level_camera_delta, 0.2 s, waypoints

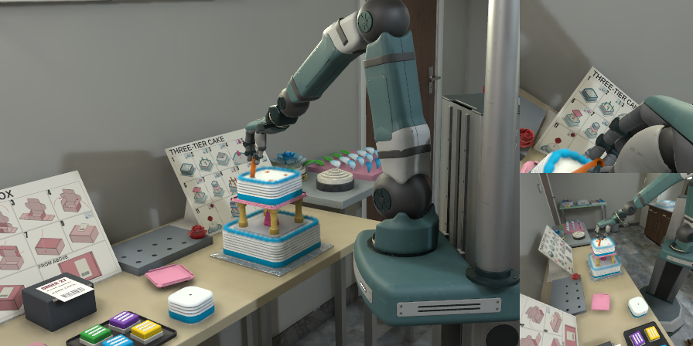R -32 374 1609, -15 96 24, -52 -29 80, 5, tips 16 35 125, 24 56 125, 6 55 126. Base. Camera 1413, -1 25 97, 100 5 0

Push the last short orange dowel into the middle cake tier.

R501502498498500498495t499505499i500498499m500497499 B500500500
